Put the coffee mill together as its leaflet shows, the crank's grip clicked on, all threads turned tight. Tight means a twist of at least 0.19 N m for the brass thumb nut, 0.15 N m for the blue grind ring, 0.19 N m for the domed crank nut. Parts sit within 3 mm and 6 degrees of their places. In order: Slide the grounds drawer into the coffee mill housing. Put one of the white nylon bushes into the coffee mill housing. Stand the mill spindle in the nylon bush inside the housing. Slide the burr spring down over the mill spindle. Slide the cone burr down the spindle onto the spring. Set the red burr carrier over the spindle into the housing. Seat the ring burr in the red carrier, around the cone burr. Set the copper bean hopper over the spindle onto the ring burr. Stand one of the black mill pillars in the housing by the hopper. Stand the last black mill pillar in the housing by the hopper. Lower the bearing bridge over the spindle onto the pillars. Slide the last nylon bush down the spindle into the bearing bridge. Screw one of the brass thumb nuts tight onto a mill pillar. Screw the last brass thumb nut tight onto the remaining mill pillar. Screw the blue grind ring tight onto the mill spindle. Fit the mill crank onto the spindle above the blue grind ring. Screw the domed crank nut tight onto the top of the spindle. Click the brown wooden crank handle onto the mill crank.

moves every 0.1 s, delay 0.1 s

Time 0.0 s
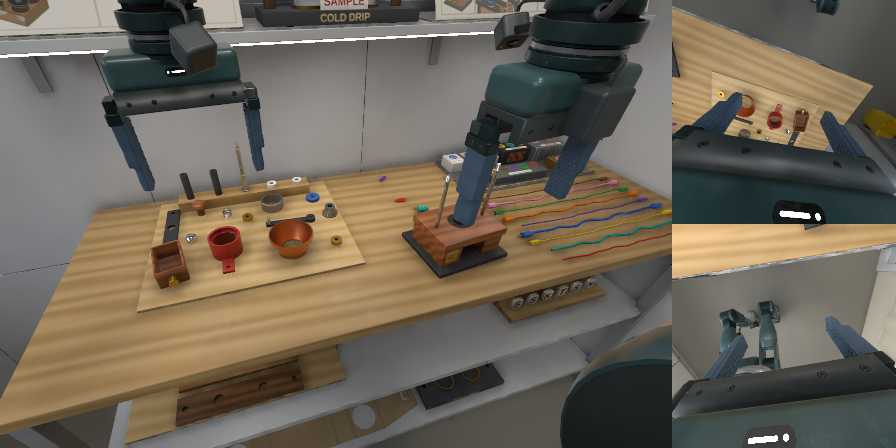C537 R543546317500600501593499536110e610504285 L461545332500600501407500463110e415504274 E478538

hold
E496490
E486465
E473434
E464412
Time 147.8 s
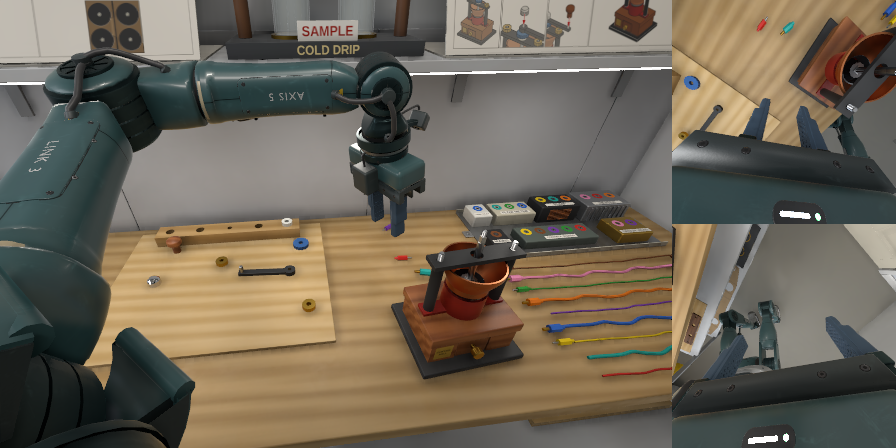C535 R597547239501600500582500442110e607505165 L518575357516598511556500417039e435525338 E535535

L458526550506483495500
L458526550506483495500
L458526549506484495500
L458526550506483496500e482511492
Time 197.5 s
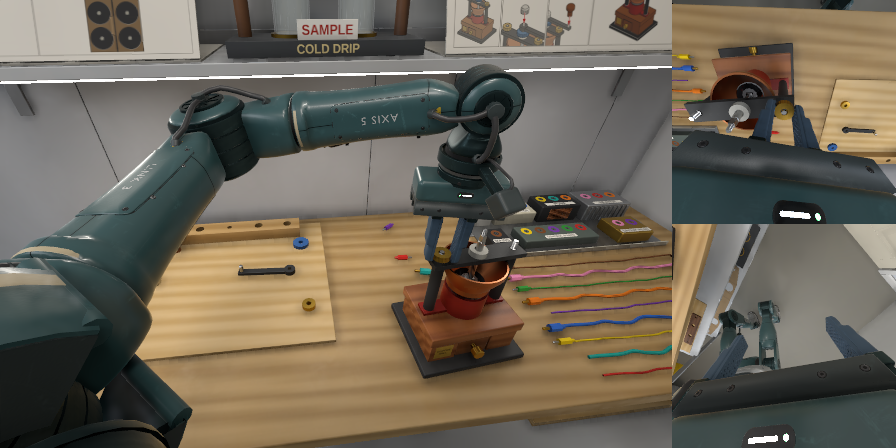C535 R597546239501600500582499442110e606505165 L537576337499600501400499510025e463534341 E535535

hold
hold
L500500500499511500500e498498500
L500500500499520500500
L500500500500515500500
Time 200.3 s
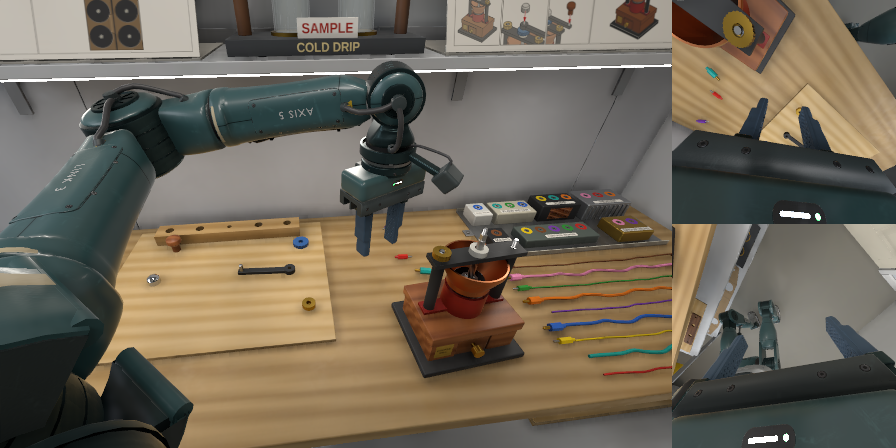C535 R597546239501600500582500442110e606505165 L513578345500600500422499437044e439534341 E535535

L470538509501457501500
L470538509501457501500
L470538508500456500500
L471536508500457500500
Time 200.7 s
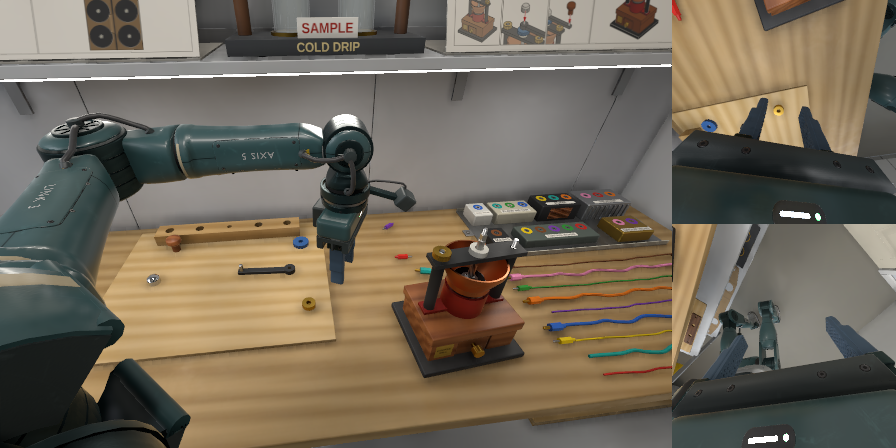C535 R597546239501600500582499442110e606505165 L500594349499600500476500403044e426541337 E535535

L472534508501460500500
L476529507501466500500e484505491
L484520505500477500500
L492511503500487500500
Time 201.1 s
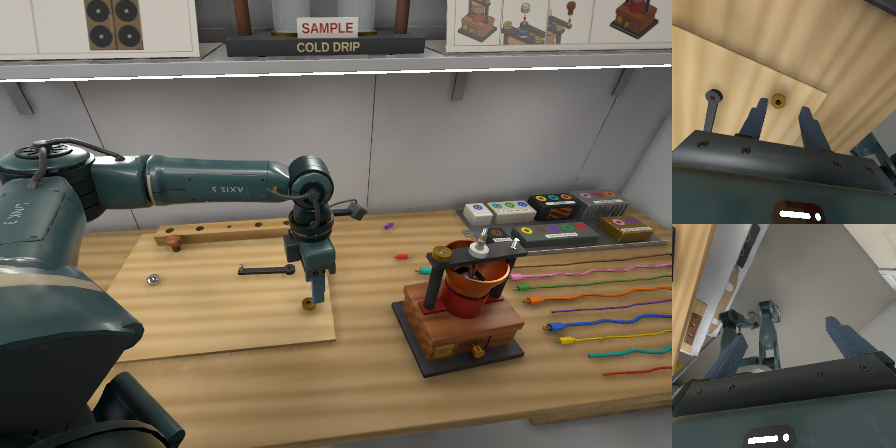C535 R597546239501600500582499442110e606505165 L488609352500600500534500406044e416545333 E535535

L497504501500495500500
hold
hold
L500500500
hold
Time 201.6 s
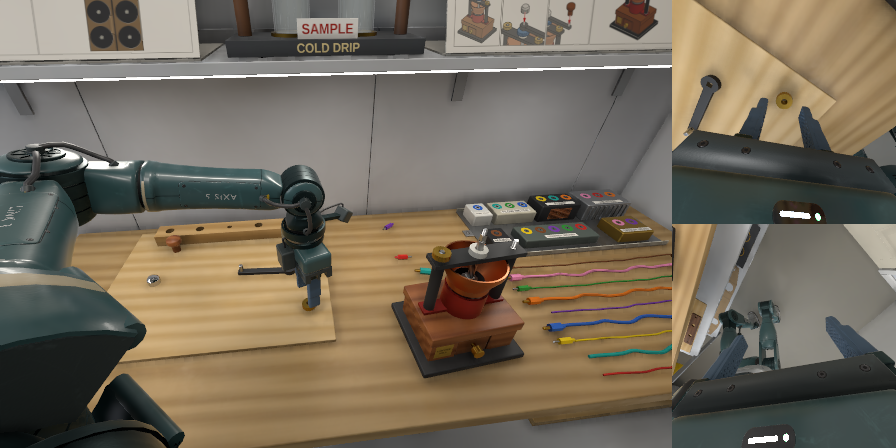C535 R597546239501600500582499442110e606505165 L486612353500600500545500411044e415546332 E535535

L500502500
L500505500
L500510499
L500515499
L501515500
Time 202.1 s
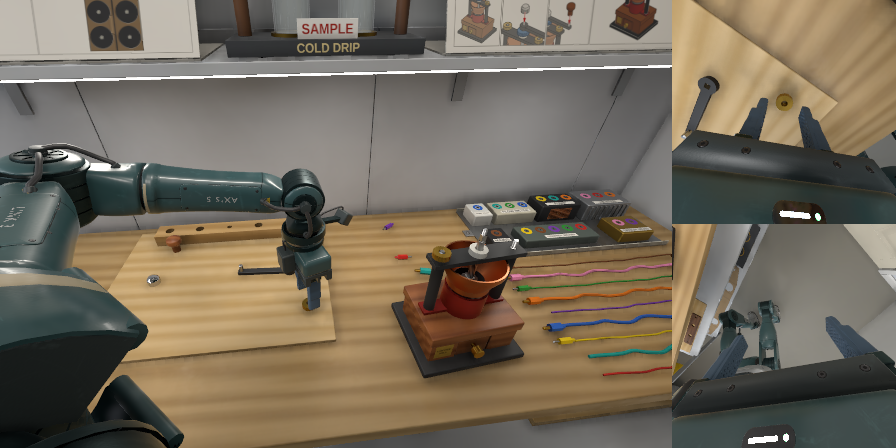C535 R597546239501600500582499442110e606505165 L486614353500600500545500410044e415546332 E535535

L500512500
L500507500
hold
hold
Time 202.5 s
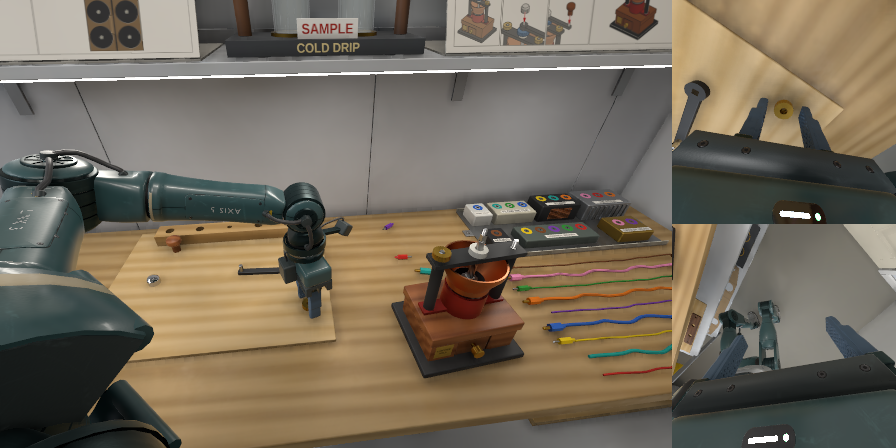C535 R597546239501600500582499442110e606505165 L486620353500600500544500410044e416548332 E535535

hold
L500500500500500500460
L500500500500500500460
L500500500500500500460
L500500500500500500465
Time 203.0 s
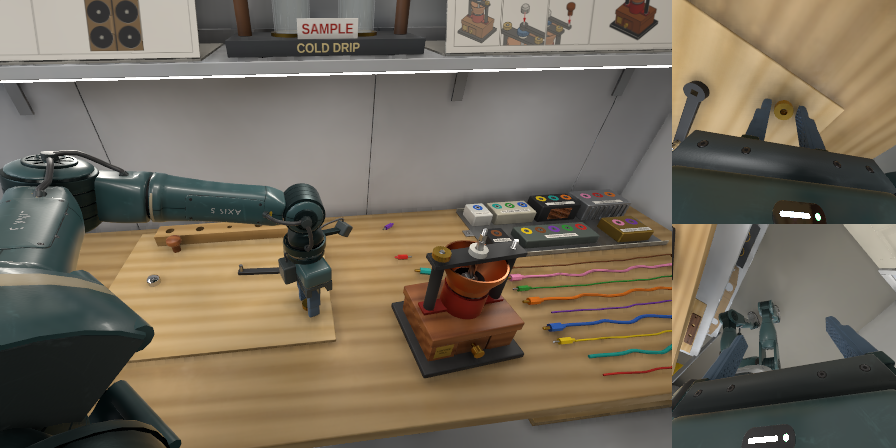C535 R597546239501600500582499442110e606505165 L486620353500600500545500410030e416548332 E535535

hold
hold
L500496500
L500490500
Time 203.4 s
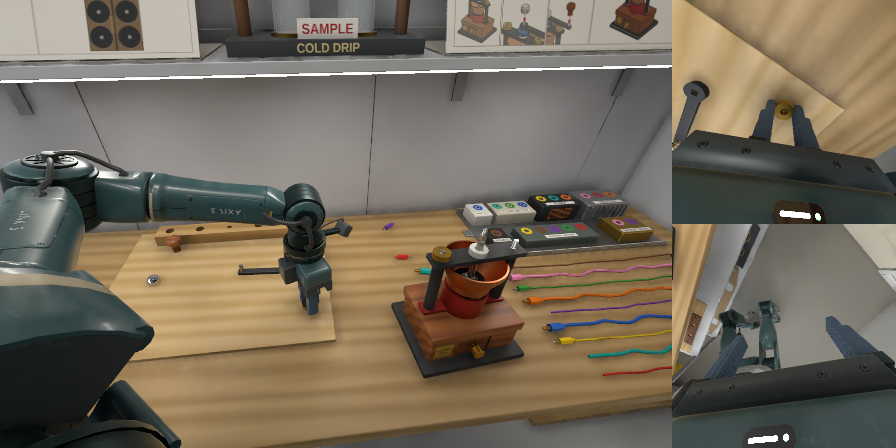C535 R597546239501600500582499442110e606505165 L486620353500600500545500410025e416548332 E535535

L501481500500498500500
L504471500500496500500
L513463499500489501500
L526462497500478501500
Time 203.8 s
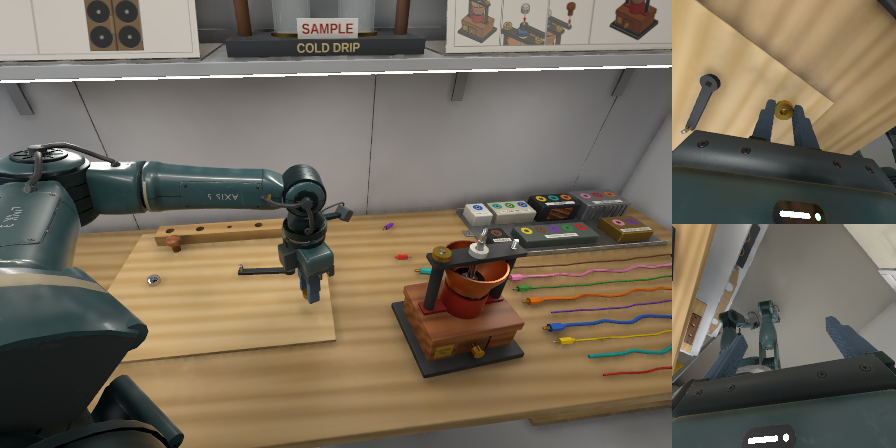C535 R597546239501600500582499442110e607505165 L487610353500600500549500413025e415546332 E535535

L537462496500468501500e530488516
L545462496500461500500e538485516
L549461496500457500500
L551460495500454500500
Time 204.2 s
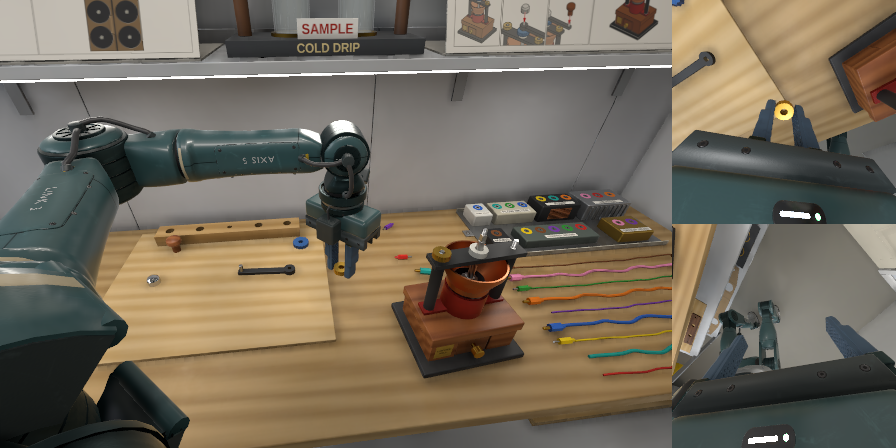C535 R597546239501600500582499442110e606505165 L504593351500600500584500446025e427541338 E535535

L551460494501454501500
L550461494501455501500
L550462495501455500500
L551461495501455499500
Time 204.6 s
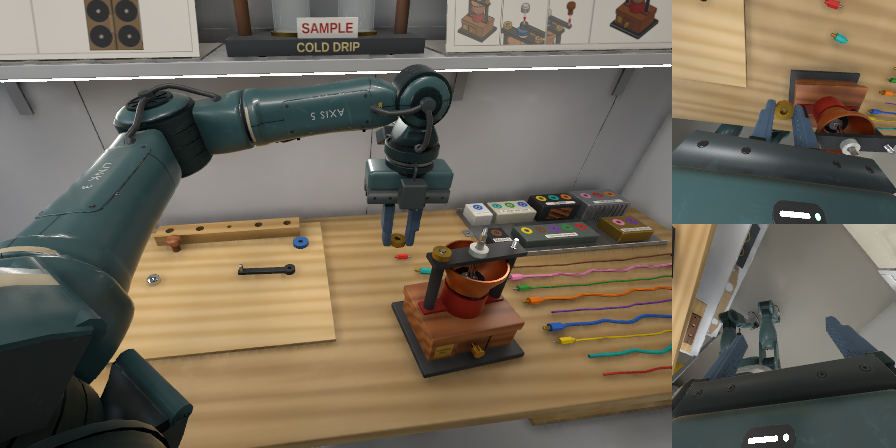C535 R597546239501600500582499442110e606505165 L526576348500600500599500511025e449533342 E535535

L551465495500455499500
L552473494500455500500
L554485494501456500500
L555498494501458500500
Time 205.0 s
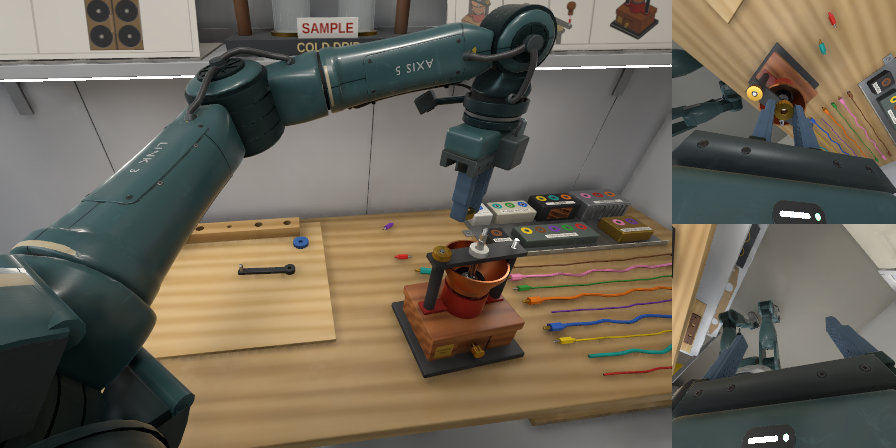C535 R597546239501600500582499442110e606505165 L548562345500600500571500570025e472525338 E535535

L547507496501465499500
L534514497501475500500
L518516499501486500500
L506514500
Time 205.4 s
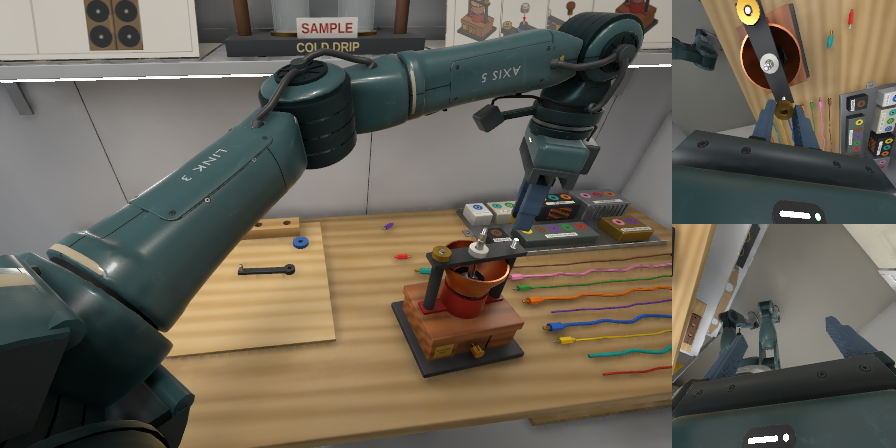C535 R597546239501600500582499442110e606505165 L566565343500600501533500594025e492524330 E535535

L501510500
hold
hold
hold
